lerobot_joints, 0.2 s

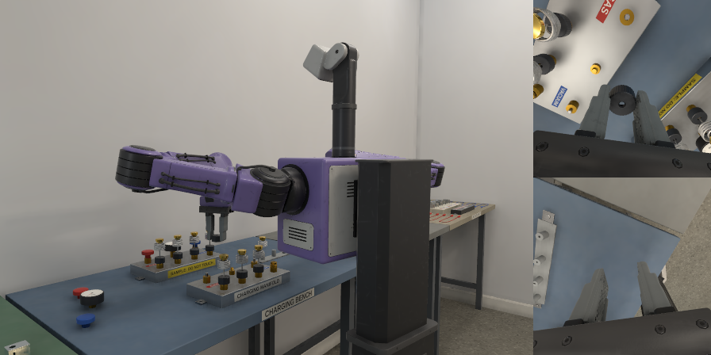R joints 135 87 58 127 57 124 44, 377 -344 181, 0 0 -100, -73 -68 0, 38. L joints 114 63 74 131 -46 -105 44, 378 196 149, 1 0 -100, 82 57 1, 31. Torso joints 749. Base. Camera -654 812 405, 79 -62 -6, -62 -79 0
{"right_j1.pos": 135.4, "right_j2.pos": 87.4, "right_j3.pos": 58.0, "right_j4.pos": 127.5, "right_j5.pos": 56.7, "right_j6.pos": 123.7, "right_j7.pos": 44.4, "right_grip.pos": 41, "left_j1.pos": 114.0, "left_j2.pos": 62.8, "left_j3.pos": 73.7, "left_j4.pos": 131.5, "left_j5.pos": -45.9, "left_j6.pos": -105.1, "left_j7.pos": 44.4, "left_grip.pos": 33, "t1.pos": 748.7, "forward.pos": 0.0, "left.pos": 0.0, "turn_left.pos": 0.0}

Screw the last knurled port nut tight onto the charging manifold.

{"right_j1.pos": 135.4, "right_j2.pos": 87.5, "right_j3.pos": 58.0, "right_j4.pos": 127.4, "right_j5.pos": 56.7, "right_j6.pos": 123.8, "right_j7.pos": 44.3, "right_grip.pos": 41, "left_j1.pos": 117.9, "left_j2.pos": 52.3, "left_j3.pos": 75.3, "left_j4.pos": 134.6, "left_j5.pos": -41.3, "left_j6.pos": -100.8, "left_j7.pos": 61.8, "left_grip.pos": 0, "t1.pos": 748.2, "forward.pos": -0.2, "left.pos": 0.0, "turn_left.pos": 0.0}
